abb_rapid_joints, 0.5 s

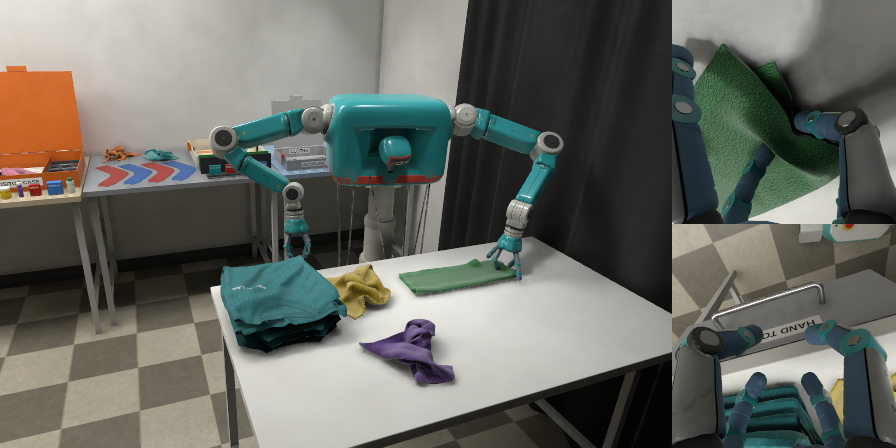R joints 17 82 -73 138 26 -57 38, 218 -345 848, 21 5 -98, 74 64 19, 50, tips 0 -32 123, 32 0 123, 0 32 123, -31 0 123. L joints 36 73 -76 107 68 -49 -32, 329 372 813, 2 -13 -99, -19 97 -13, 26, tips 0 21 121, 87 0 116, 0 -19 120, -86 0 116. Torso joints 555. Base. Camera 1773 -473 1615, -91 15 -39, 15 99 3
T_ROB_R: MoveAbsJ [17.2,81.6,-72.5,137.6,26.0,-56.6,38.4], vmax, fine, tool0;
T_ROB_R: g_MoveTo 50.0;
T_ROB_R: Set_thumb [0.0,-31.9,122.7];
T_ROB_R: Set_index [31.7,0.0,123.2];
T_ROB_R: Set_middle [0.0,31.5,122.8];
T_ROB_R: Set_ring [-31.5,0.0,122.8];
T_ROB_L: MoveAbsJ [36.3,72.8,-76.5,107.3,67.6,-49.4,-32.0], vmax, fine, tool0;
T_ROB_L: g_MoveTo 25.8;
T_ROB_L: Set_thumb [0.0,20.6,120.8];
T_ROB_L: Set_index [86.7,0.0,115.9];
T_ROB_L: Set_middle [0.0,-18.5,120.0];
T_ROB_L: Set_ring [-86.4,0.0,116.3];
Set_torso [555.4];
Set_base [0.0,0.0,0.0];

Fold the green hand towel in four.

T_ROB_R: MoveAbsJ [17.2,81.6,-72.5,137.6,26.0,-56.7,38.4], vmax, fine, tool0;
T_ROB_R: g_MoveTo 50.5;
T_ROB_R: Set_thumb [0.0,-32.0,122.7];
T_ROB_R: Set_index [31.7,0.0,122.8];
T_ROB_R: Set_middle [0.0,31.4,122.8];
T_ROB_R: Set_ring [-32.0,0.0,122.7];
T_ROB_L: MoveAbsJ [36.2,72.8,-76.5,107.2,67.7,-49.3,-32.2], vmax, fine, tool0;
T_ROB_L: g_MoveTo 51.2;
T_ROB_L: Set_thumb [0.0,32.9,123.5];
T_ROB_L: Set_index [95.5,0.0,109.0];
T_ROB_L: Set_middle [0.0,-33.0,123.3];
T_ROB_L: Set_ring [-94.9,0.0,109.6];
Set_base [-0.1,0.0,0.0];
